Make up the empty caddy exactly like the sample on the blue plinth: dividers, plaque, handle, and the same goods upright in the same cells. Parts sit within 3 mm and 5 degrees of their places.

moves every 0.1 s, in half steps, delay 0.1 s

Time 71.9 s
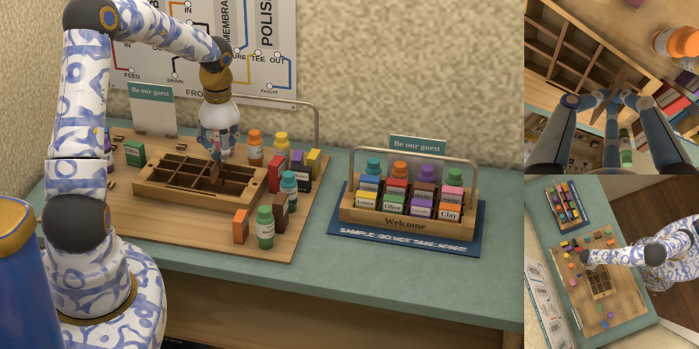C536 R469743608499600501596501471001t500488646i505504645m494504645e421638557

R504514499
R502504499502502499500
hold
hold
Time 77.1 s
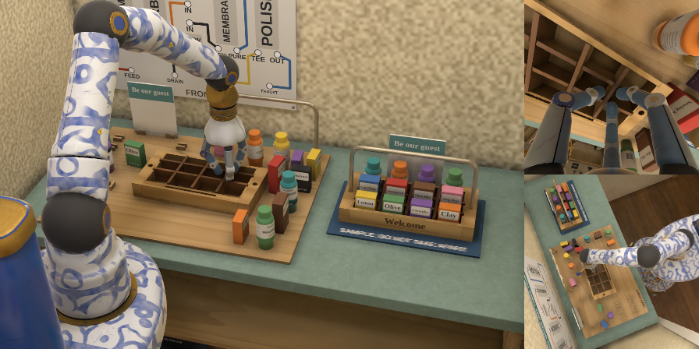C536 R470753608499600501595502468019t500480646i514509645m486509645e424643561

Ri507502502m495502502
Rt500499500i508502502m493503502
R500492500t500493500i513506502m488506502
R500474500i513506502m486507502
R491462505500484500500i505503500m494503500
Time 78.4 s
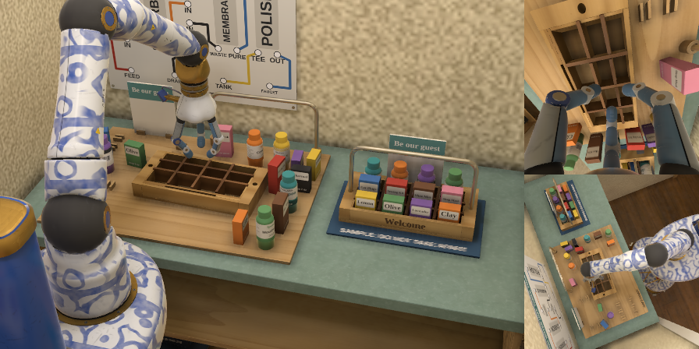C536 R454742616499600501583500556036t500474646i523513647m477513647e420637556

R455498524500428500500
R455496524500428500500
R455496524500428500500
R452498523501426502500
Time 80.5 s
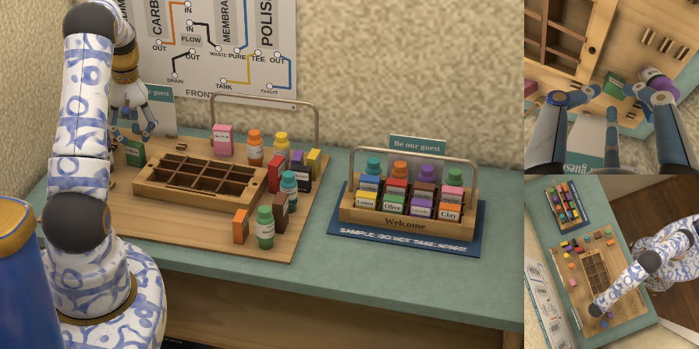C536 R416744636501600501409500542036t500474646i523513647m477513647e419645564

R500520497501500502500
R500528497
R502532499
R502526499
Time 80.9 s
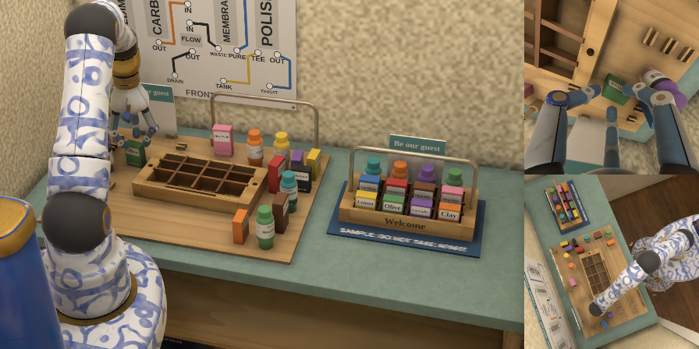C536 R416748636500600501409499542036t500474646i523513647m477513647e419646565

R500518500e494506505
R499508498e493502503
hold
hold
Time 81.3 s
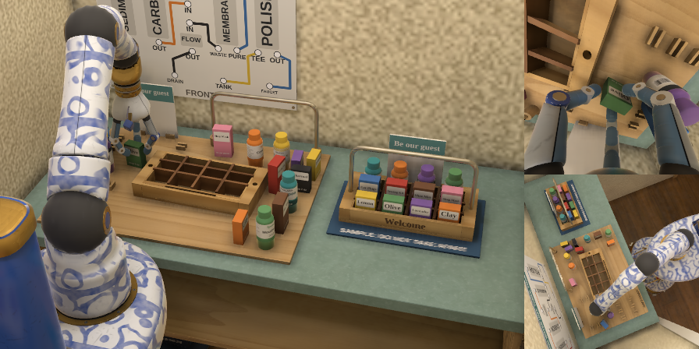C536 R416753636500600501409499542036t500474646i523513647m477513647e418647566

hold
Rt500502500i497498500m503498500
Rt500504500i495497500m505497500
Rt500504500
Rt500504500i495497500m505497500
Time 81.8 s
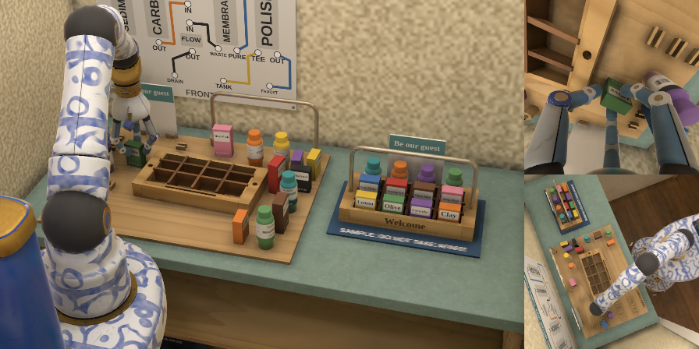C536 R416753636500600501409499542030t500477646i520511647m480511647e418647566

Rt500504501i495497500m505497500
Rt500504500i499500499m501499499
Rt500501500i497499499m503498499
Rt500507496i489494494m512494494
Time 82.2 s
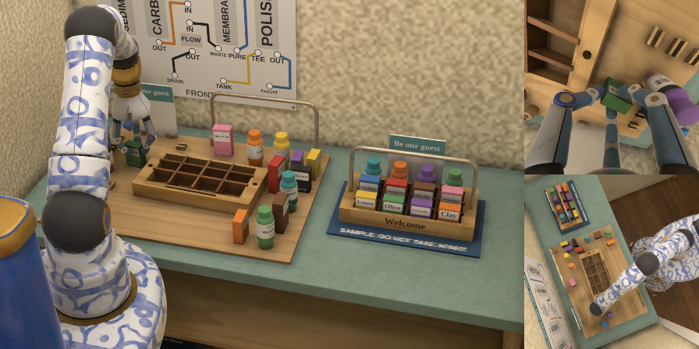C536 R416753636500600501409499542025t500480647i518510647m482510647e418647566

Rt500513494i481489490m520489490
Rt500516491i477487486m524487485
Rm523488486
hold
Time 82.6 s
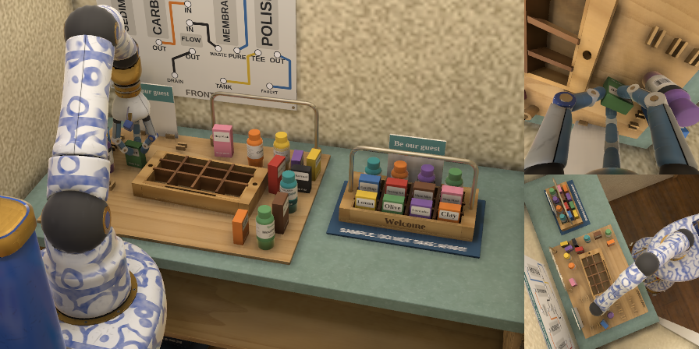C536 R416753636500600501409499542020t500482645i516508646m484509647e418647566

Rt500514493
Ri477489487
hold
R500498500
R502484499
R504464499
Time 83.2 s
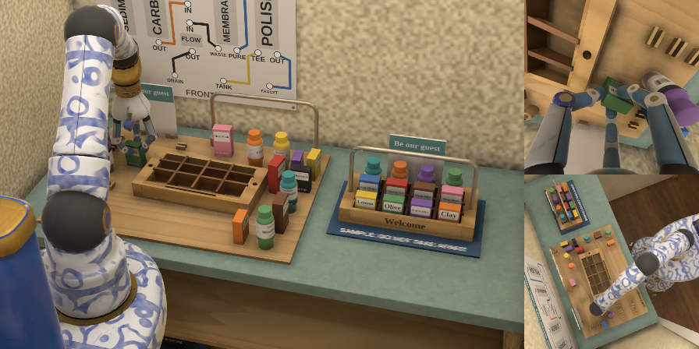C536 R416752636500600501409499542020t500482645i516508646m484509647e418647566

R519446495
R537434488500498500500
R561442479498496501500
R580458472498494501500
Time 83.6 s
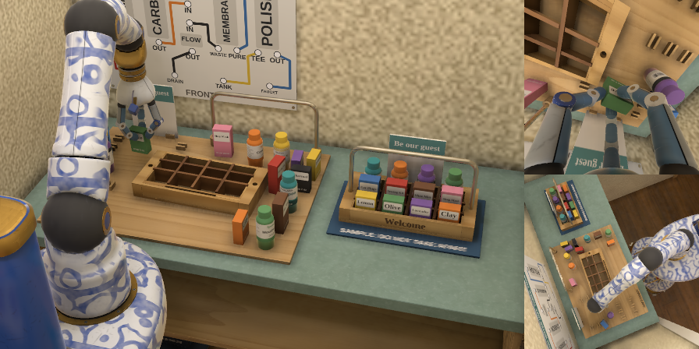C536 R422740634500600502409499541020t500482645i516508646m484509647e420642561

R590474471500494500500
R593484469500494500500
R593492469
R591498470500496500500
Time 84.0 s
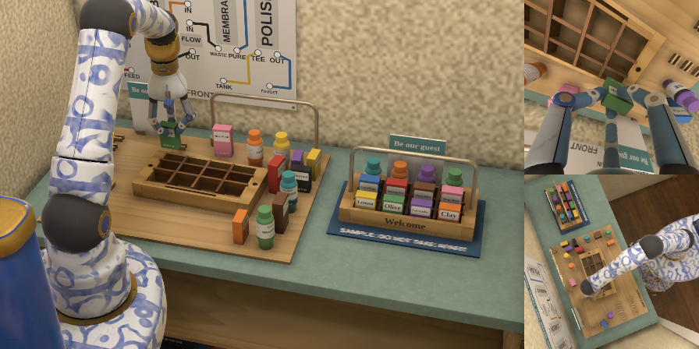C536 R442735627499600502407499537020t500482645i516508646m484509647e429637555

R589502470500494500500
R584504471500494500500
R577510474499496498500
R565514479499496498500i477490486m523490486
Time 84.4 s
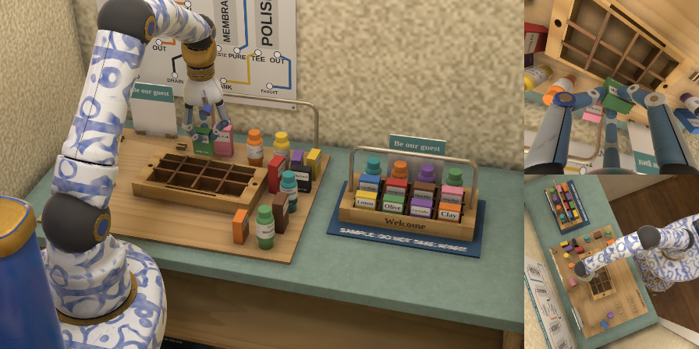C536 R461736620499600502406499534020t500482645i516508646m484509647e437637551

R538518487
R515520493
R503512497
hold
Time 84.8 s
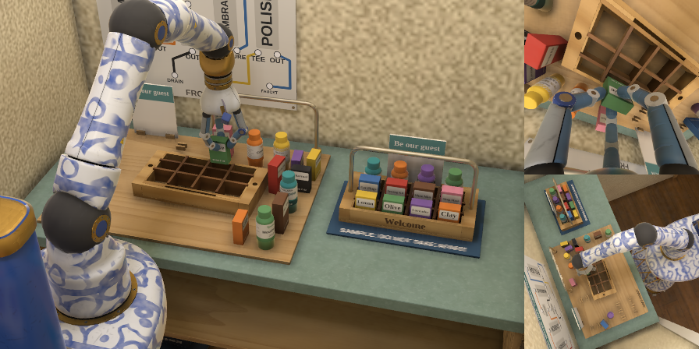C536 R469740618500600501405499532020t500482645i516509646m484509646e442639551

hold
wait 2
R500502500500500503500
R499508498501502504500
R499520498501502504500
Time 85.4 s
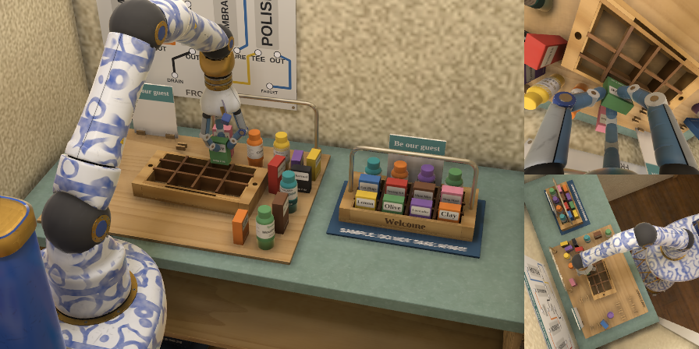C536 R469740618499600501405499532020t500482645i516509646m484509646e442639551

R499528498501500504500
R500534500
R500536500
R499530498
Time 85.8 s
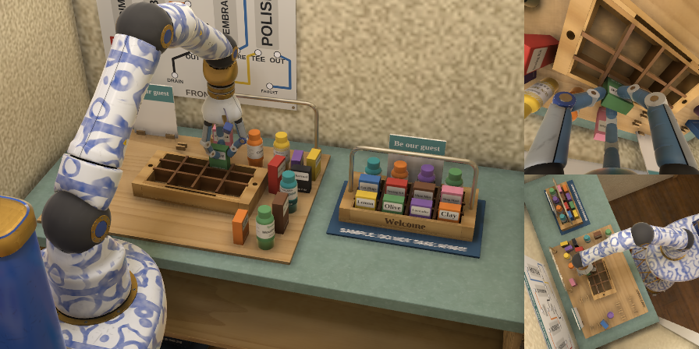C536 R468746618496600502406496533020t500482645i516509646m484509646e444641553

R500520500i476491486
R502510499
hold
hold
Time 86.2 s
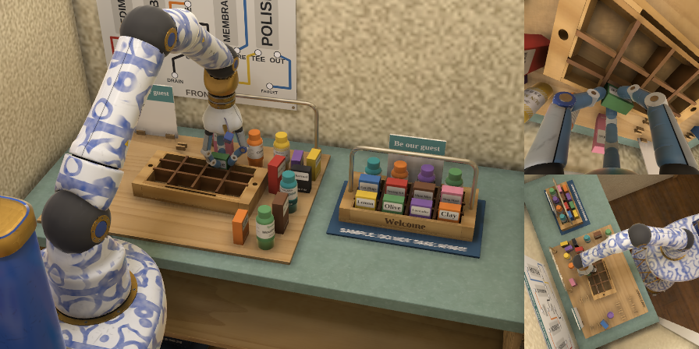C536 R468751618496600502406496533020t500482645i516509646m484509646e445643555

Rt500510495i482493490m519493490
Rt500503498i493497497m507497497
Rt500499500i501500500m499500500
Rt500499500i501501500m499500500
Rt500498500i501501500m499501500
Rt500498500i501501500m499501500
hold
Rt500501500
hold
Rt500501500
Rt500499501i501501500m499501500
hold
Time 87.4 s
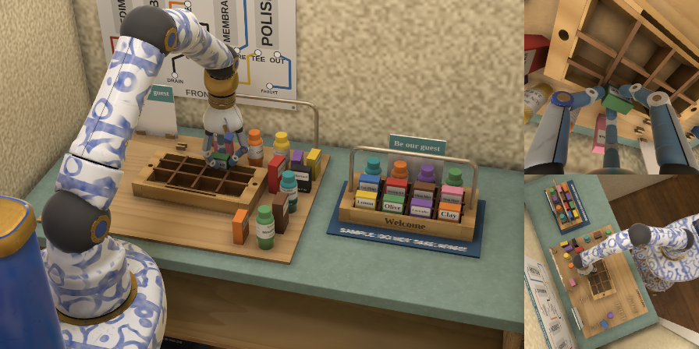C536 R468751618496600502406496533027t500479646i519511647m481511647e445643554

hold
R500480500t500497500i502501500m498501500
R502460499500506500500t500497500i502501500
R515454493497528500500t500497500
R532456489497552500500
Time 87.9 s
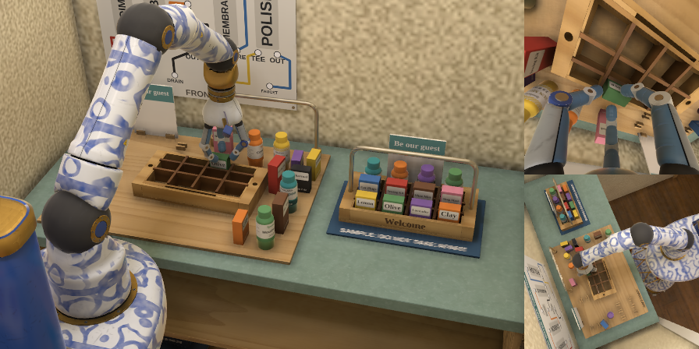C536 R469745617497600502407496538032t500476646i521512647m479512647e444641553

R541468487497568500500
R543480483496574498500e491498502
R543488483496576498500e491500505
R546488484499576498500
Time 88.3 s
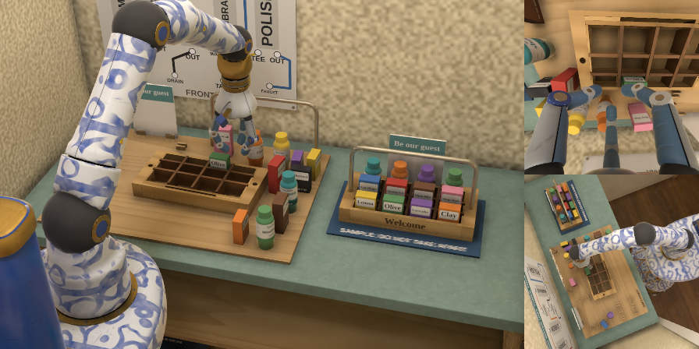C536 R478739614497600501439498579033t500475646i522512647m479512647e443639551

R546490484499574498500
R545490482497576497500
R543490483497576497500
R543490483499574498500
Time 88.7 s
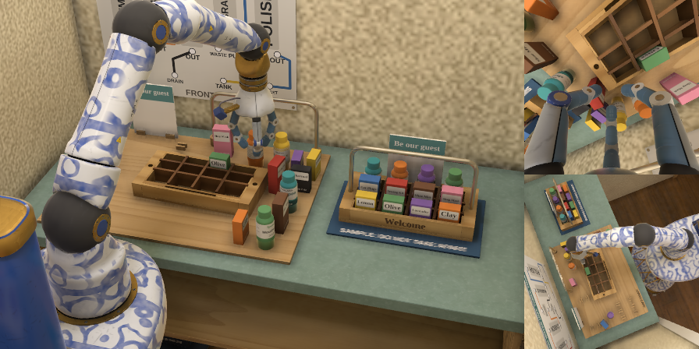C536 R488737610499600501493499600033t500475646i522512647m479512647e443640552

R540496486499568498500
R534504488499556498500
R524514491499540498500
R513516494500524497500
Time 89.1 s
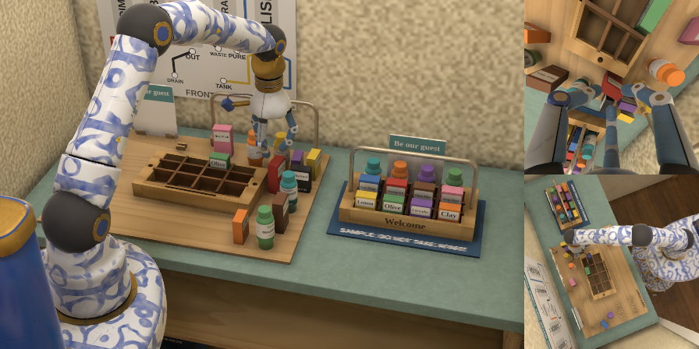C536 R496737607500600500540500592033t500475646i522512647m479512647e444642554

R506512498
hold
hold
R500498500500500500500
hold
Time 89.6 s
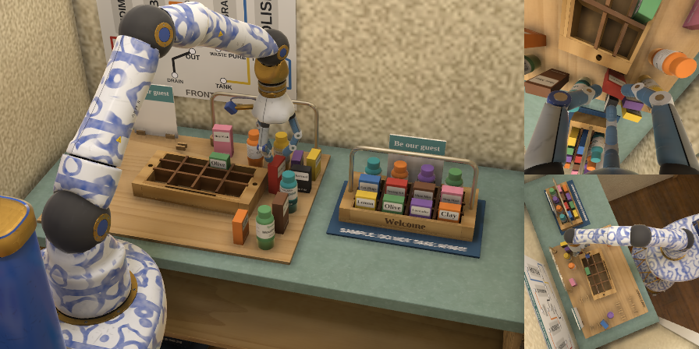C536 R498739607501600500547499588033t500475646i522512647m479512647e445643555

hold
R499518498501496502500
R497534497501494502500
R499534498
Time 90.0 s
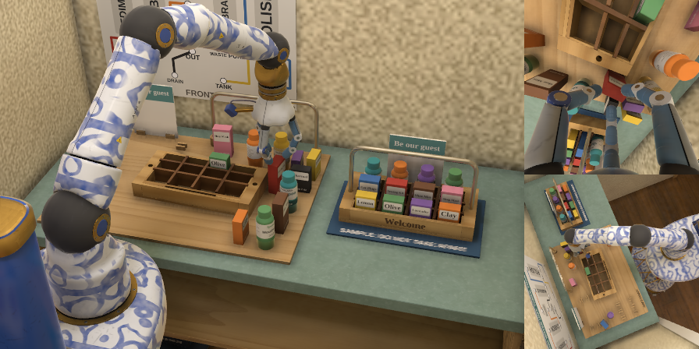C536 R497742606500600501545499589033t500475646i522512647m479512647e445643555

R499528498
R500516500
hold
hold
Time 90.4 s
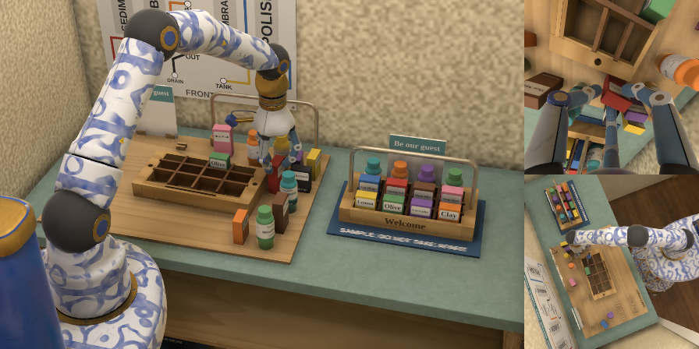C536 R497747606500600501544499590033t500475646i522512647m479512647e446646556

hold
Rt500504501i495498500m506497500
hold
Rt500505500i495497500m506497499
Rt500506499i500500499m501500499
Rt500502499i497499499m503499499
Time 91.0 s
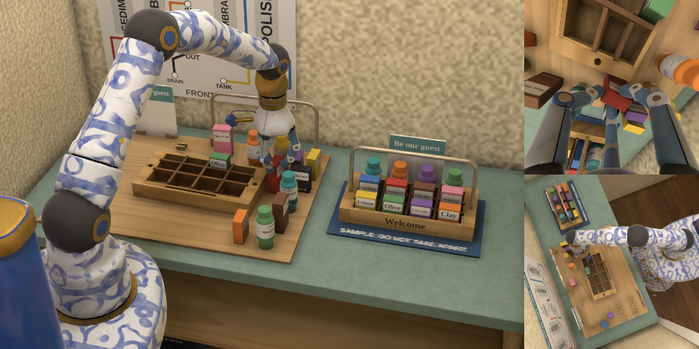C536 R497747607500600501544499590026t500479647i519511647m482510648e446645556

Rt500507497i489494495m512493495
Rt500512494i480489490m520488489
Rt500517492i476487486m524487485
hold
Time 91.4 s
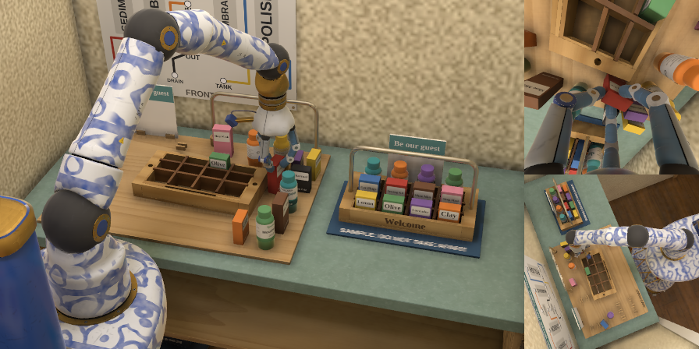C536 R497747606500600501544499590022t500482646i518510647m483509647e446645556

Rm523489486
hold
hold
R500482500
R500460500
